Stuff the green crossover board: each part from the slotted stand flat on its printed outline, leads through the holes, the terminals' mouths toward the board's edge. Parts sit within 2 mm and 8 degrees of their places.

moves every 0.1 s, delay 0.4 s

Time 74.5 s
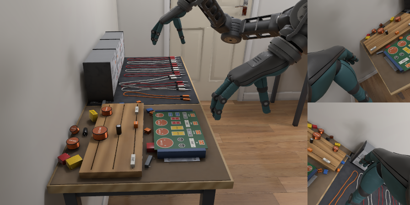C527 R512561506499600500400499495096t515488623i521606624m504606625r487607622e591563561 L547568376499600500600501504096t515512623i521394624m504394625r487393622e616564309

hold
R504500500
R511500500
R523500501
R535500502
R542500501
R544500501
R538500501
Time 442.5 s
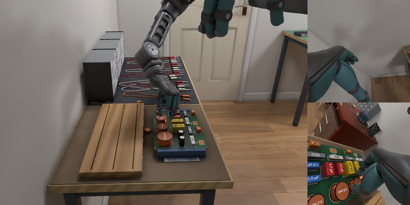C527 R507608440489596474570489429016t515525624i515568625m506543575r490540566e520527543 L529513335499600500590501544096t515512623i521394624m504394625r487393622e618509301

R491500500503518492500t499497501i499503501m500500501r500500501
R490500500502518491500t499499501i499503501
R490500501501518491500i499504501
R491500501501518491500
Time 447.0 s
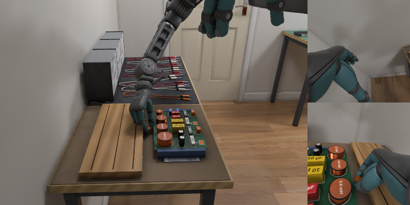C527 R492619440527592471451487414006t515532624i515562625m507543569r490540561e524531543 L529513335499600500590501544096t515512623i521394624m504394625r487393622e618509302

Rm500501499r500501499
hold
R498500500
R490497497500500499500e494499496
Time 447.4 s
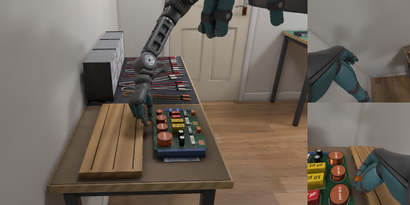C527 R492616440527592471451487414006t515532624i515562625m507544566r490541559e523529545 L529513335499600500590501544096t515512623i521394624m504394625r487393622e618509302

R478495495
R465496492501501499500
R461499490501501499500
R467503491
R478506494500500499500
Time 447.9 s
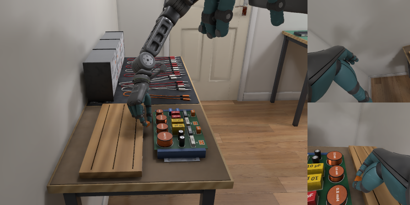C527 R488615439528592471451488414007t515532624i515562625m507544566r490542558e522529543 L529513335499600499590501544096t515512623i521394624m504394625r487393622e618509302

R489509498t501506498i501494498m500500499
R497509500t501504499i501496499
Rt500501500i500499500m499500500
Rt500499500i500501500m500500501
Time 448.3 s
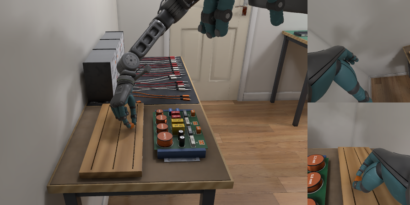C527 R475615436529591472450489414007t515532624i515562625m507544566r490542558e519534536 L529513335499600499590501544096t515512623i521394624m504394625r487393622e618509302

R500500500t500497500i500503500
Rt500495500i500505500
hold
Rt500497500m500499503r500499503
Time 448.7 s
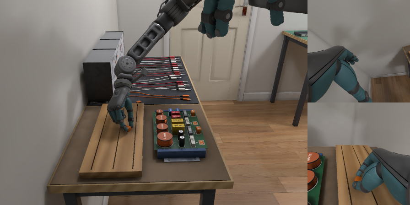C527 R474618436530591472450489414008t515531624i515563625m506544565r490542558e519536534 L529513335499600500590501544096t515512623i521394624m504394625r487393622e618509302

Rm500499505r500499505
Rm499500506r500499505
Rm499500502r500499505
Rm500500502
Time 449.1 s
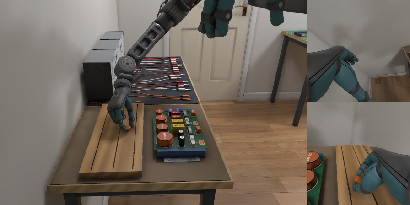C527 R474618436529591472450489414015t515526624i515568625m507544567r490542559e519536534 L529513335499600500590501544096t515512623i521394624m504394625r487393622e618509302

Rm500500502
hold
Rm500500502
R500496500501499501500t501497500i500502500
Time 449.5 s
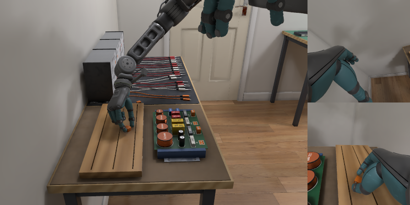C527 R474618436529591472450489414015t514526624i515568626m506543572r490540566e519536534 L529513335499600500590501544096t515512623i521394624m504394625r487393622e618509302

R500489500501497503500
R500487500501494506500
R501491500502490510500
R501496499503488512500
R502498499503487513500
R502499500504486514500
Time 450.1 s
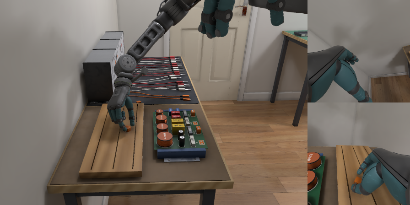C527 R474615436528592473453489413018t515524624i516570626m506543574r490540566e518534535 L529513335499600500590501544096t515512623i521394624m504394625r487393622e618509302

R502499500504486514500
R501499500503486514500
R502500500503486514500
R502500501503486514500
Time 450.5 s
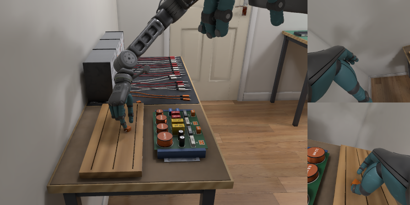C527 R474614436515597480470486406019t515523624i516570626m506543574r490540566e517532536 L529513335499600500590501544096t515512623i521394624m504394625r488393622e618509302

R502500500502486514500
R502499500501486514500
R502500501501486514500
R502500501500486514500
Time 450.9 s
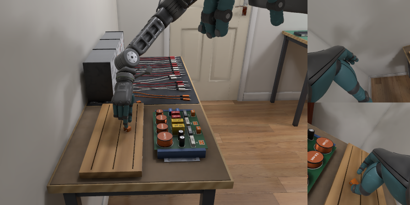C527 R474614436499599486492486401019t515523624i516570626m506543574r490540566e517531536 L529513335499600500590501544096t515512623i521394624m504394625r487393622e618509302

R502500501499486514500
R502500501498486514500
R502500502497486514500
R502500502496486513500
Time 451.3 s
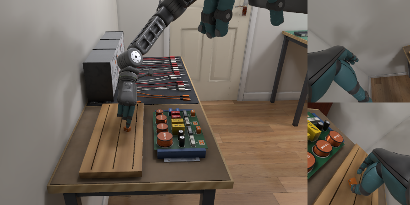C527 R474613437481597486514488402019t515523624i516570626m506543574r490540566e517531538 L529513335499600500590501544096t515512623i521394624m504394625r487393622e618509302

R501500503496486513500
R501501502495486513500
R501501502494486513500
R501502502494486513500
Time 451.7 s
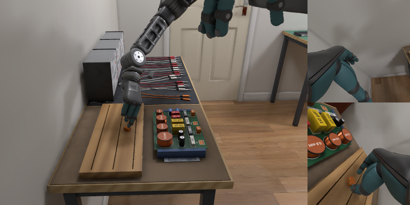C527 R474613437466591477535490407019t515523624i516570626m506543574r490540566e519531539 L529513335499600500590501544096t515512623i521394624m504394625r487393622e618509302

R501501502494486513500
R501501502493486513500
R501501502493486513500
R500501502494486513500e509509498
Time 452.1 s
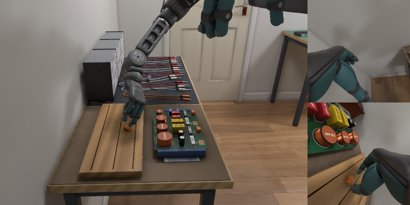C527 R474613437456582463553491416019t515523624i516570626m506543574r490540566e523533541 L529513335499600500590501544096t515512623i521394624m504394625r487393622e618509302

R500501502494487512500
R499502501495490510500
R500506501497493506500
R500505500498496504500
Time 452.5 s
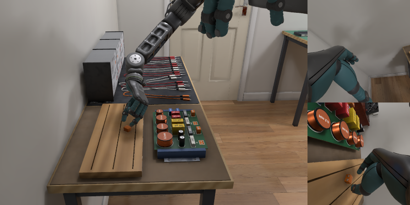C527 R475613437451570447570495428019t515523624i516570626m506543574r490540566e528538541 L529513335499600500590501544096t515512623i521394624m504394625r487393622e618509302

hold
hold
hold
R500505501500499500500
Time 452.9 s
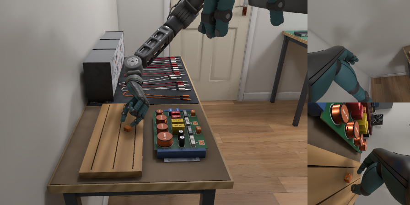C527 R475614438451561437579500438019t515523624i516570626m506543574r490540566e531541539 L529513335499600500590501544096t515512623i521394624m504394625r487393622e618509302

R500510501
R500512501500499501500
R500509500
R500506501
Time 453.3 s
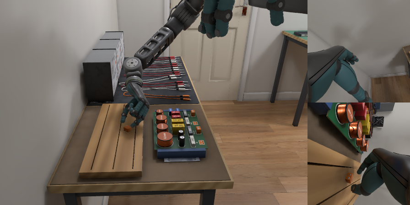C527 R474614438451559436579500439019t515523624i516570626m506543574r490540566e531541539 L529513335499600500590501544096t515512623i521394624m504394625r487393622e618509302

hold
hold
Rt500506500i500495500
hold
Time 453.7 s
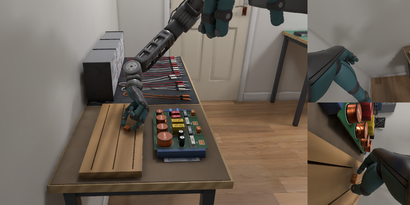C527 R474618438451559436580501440019t515523624i516570626m506543574r490540566e532543537 L529513335499600499590501544096t515512623i521394624m504394625r487393622e618509302

Ri500495500
Rt500504500i500495500
Rt499500500i500498500
Rt500505499i500494499m500500499r500500499
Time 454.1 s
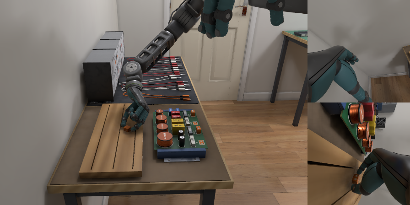C527 R474619438451559436580501440013t515527624i516567626m506543574r490540566e532543537 L529513335499600500590501544096t515512623i521394624m504394625r487393622e618509302

Rt501511497i501489497m500500497r500500497
Rt501514496i502486495
R500499500m500500497r500500497
R500495500t501514496i502486495m500500497r500500497
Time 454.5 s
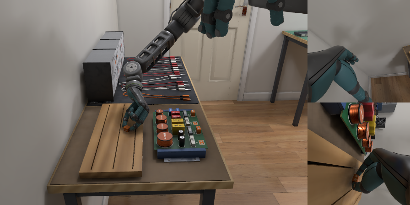C527 R474619438451559436580501440009t515529624i516563626m506543574r490540566e532543537 L529513335499600500590501544096t515512623i521394624m504394625r487393622e618509302

R500490500i502487496m500500497
R499489500m500500497r500500497
R499490500m500500497
Rm500500497r500501497
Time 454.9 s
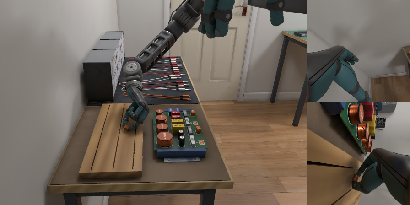C527 R474618438451559436580501440007t515531624i516561625m507544570r490540562e532543537 L529513335499600500590501544096t515512623i521394624m504394625r487393622e618509302

hold
Rm500500497r500501498
hold
hold
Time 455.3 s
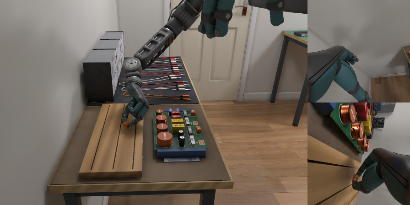C527 R474614438451559436580501440007t515531624i516562625m507544566r490541558e531541539 L529513335499600500590501544096t515512623i521394624m504394625r487393622e618509302

R501496500502502497500m500501499r500501499e493493503
R501494499504504494500
R500493499507506491500
R500496498510508489500
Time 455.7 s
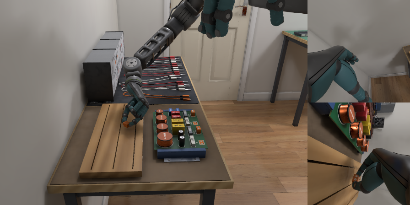C527 R474614438451559436580501440007t515531624i516562625m507544564r490542557e531541539 L529513335499600500590501544096t515512623i521394624m504394625r488393622e618509302

R501497497511509487500
R500498498511509486500
R500498498511510486500
R500498498512510486500
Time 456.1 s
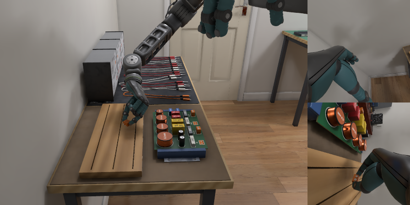C527 R475613438454570445575498434007t515531624i516562625m507545563r490542556e526536540 L529513335499600500590501544096t515512623i521394624m504394625r487393622e618509302

R501498497511510486500
R501499497511510485500
R501499498510510485500
R500499498510510485500
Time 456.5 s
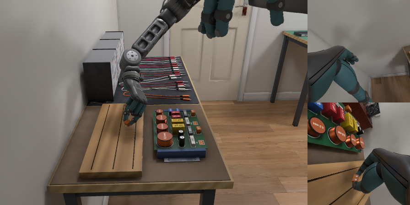C527 R475613438462585463565496424007t515531624i516562625m507545563r490542556e520532539 L529513335499600499590501544096t515512623i521394624m504394625r487393622e618509302

R499499498509509484500
R499499498509509484500
R499499498508510484500e489500486
R500500498508510484500
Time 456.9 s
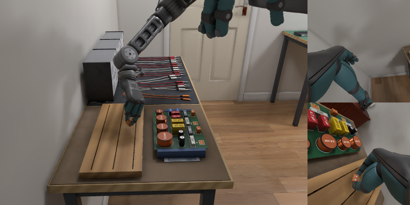C527 R476612437477595481553496415007t515531624i516562625m507545563r490542556e515531535 L529513335499600499590501544096t515512623i521394624m504394625r487393622e618509302

R499500498507510483500
R500500498506509483500
R499500499505509483500
R499501500505510483500
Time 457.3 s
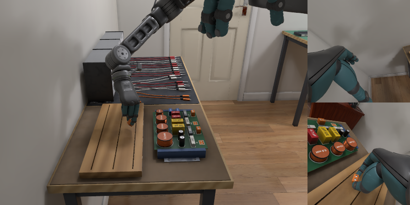C527 R477612437497600494540496409007t515531624i516562625m507545563r490542556e511531529 L529513335499600499590501544096t515512623i521394624m504394625r487393622e618509302

R499501499505510482500
R499500499505510482500
R499500499504510483500
R499501500504509483500
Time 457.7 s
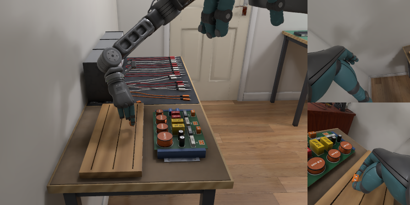C527 R477613437521598501527495404007t515531624i516562625m507545563r490542556e509533523 L529513335499600499590501544096t515512623i521394624m504394625r487393622e618509302

R499502500504509484500
R499502499504508486500
R500504500503506490500
R500507501502504494500
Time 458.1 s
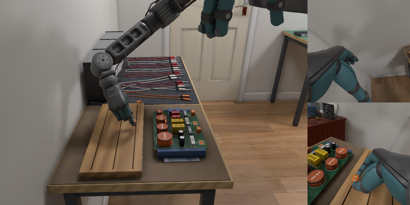C527 R478613437545589503513497401007t515531624i516562625m507545563r490542556e508536517 L529513335499600499590501544096t515512623i521394624m504394625r487393622e618509302

R500506500501502497500
R500505500
hold
hold
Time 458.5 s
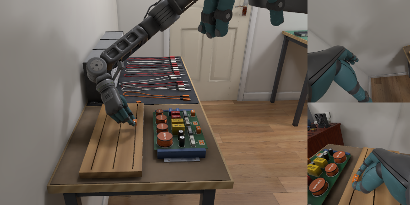C527 R478614437558581502504500400007t515531624i516562625m507545563r490542556e507537512 L529513335499600499590501544096t515512623i521394624m504394625r487393622e618509302

hold
R501501499
R501502499
R501502499
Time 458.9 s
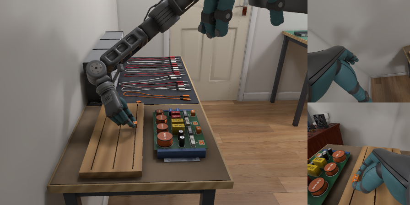C527 R478615437559581502503500400007t515531624i516562625m507545563r490542556e507538511 L529513335499600500590501544096t515512623i521394624m504394625r487393622e618509302

R500502499
R500502500
R500502500
R500502500
R500502500
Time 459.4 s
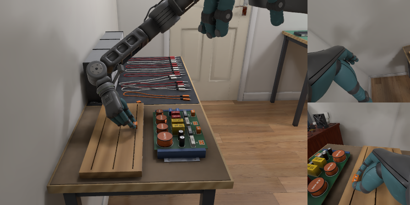C527 R479616436559581502503500400007t515531624i516562625m507545563r490542556e507538511 L529513335499600500590501544096t515512623i521394624m504394625r487393622e618509302

R500502500
hold
R500501500
hold
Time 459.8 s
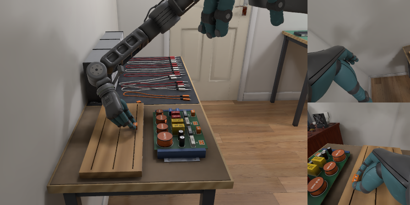C527 R479617436559581502503500400007t515531624i516562625m507545563r490542556e507538510 L529513335499600500590501544096t515512623i521394624m504394625r488393622e618509302

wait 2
R500502500
R500503500
R500504500
R500503500t501511497i502490497r500501500
Rt500504499i500497499r500501500
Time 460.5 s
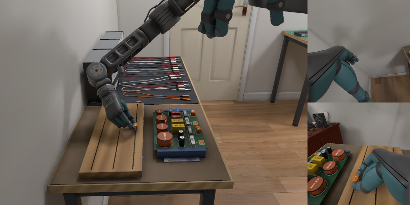C527 R479617436559581502503500400007t515531624i516562625m507545563r490542556e508539510 L529513335499600500590501544096t515512623i521394624m504394625r487393622e618509302

Rt500499500i500501500r500499500
Rt500497500i500503500r500499500
Rt500495500i500505500
Rt500494500i500506500m500499505r500499504
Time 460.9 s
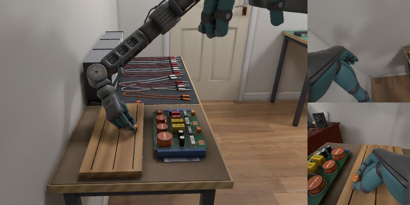C527 R479618436559581502503500400008t515530624i516562625m507545563r490543556e508539509 L529513335499600500590501544096t515512623i521394624m504394625r487393622e618509302

Rt500496500i499504500m500498507r500499505
Rt500499500m500498507r500499505
Rm499500506r500499506
Rm500500502r500499505
Rm500500502
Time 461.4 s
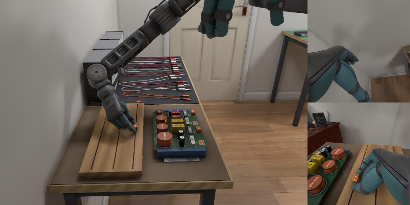C527 R479619436559581502503500400016t515525624i516568625m507544566r490541558e508539509 L529513335499600500590501544096t515512623i521394624m504394625r487393622e618509302

Rm500501502r500500502
Rm500501502
hold
R500496500500500501500t500499500i500501500
